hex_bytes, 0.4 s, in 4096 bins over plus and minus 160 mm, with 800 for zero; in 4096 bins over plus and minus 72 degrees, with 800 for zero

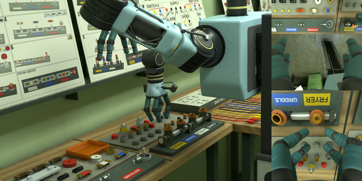R 60 489 1631, 4 100 -2, -60 1 -80, 29, tips 19 -22 131, 19 23 131, -19 22 131, -19 -22 131. L -67 208 1403, 0 100 0, 60 0 80, 112, tips 19 66 131, 19 -66 131, -19 -66 131, -19 66 131. Base. Camera 597, -1 23 97, 100 5 0

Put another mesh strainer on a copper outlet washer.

3DD7F58567FF83E7FFBC1800800800800800800800800800800800800806801802800800800000800800800800800800800800800800800800800800800
